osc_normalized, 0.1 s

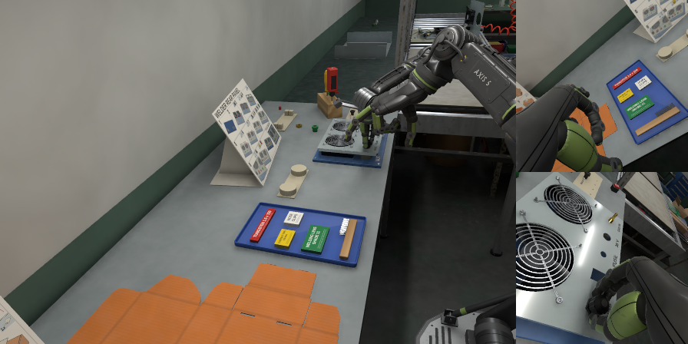R 494 -283 72, 0 0 -100, -18 -98 0, 19, tips 14 28 124, 24 62 126, 6 62 125, -10 43 56, -22 42 51. L 403 266 329, -1 -1 -100, -100 1 1, 61, tips 14 -6 125, 19 -31 88, 4 -132 119, -9 -33 68, -19 -34 62. Base. Camera 373 1095 690, 33 -82 -47, -94 -34 -7

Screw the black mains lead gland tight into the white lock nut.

[0.000, 0.000, 0.000, 0.000, 0.000, 0.000, 0.90, -0.023, -0.056, 0.013, 0.006, 0.032, 0.006, 0.000, 0.025, 0.006, 0.000, 0.000, 0.000, 0.000, 0.000, 0.000, 0.000, 0.000, 0.000, 0.000, 0.000, 0.000, -0.27, 0.000, 0.000, 0.000, 0.000, 0.000, 0.000, 0.000, 0.000, 0.000, 0.000, 0.000, 0.000, 0.000, 0.000, 0.000, 0.000, 0.000, 0.000]
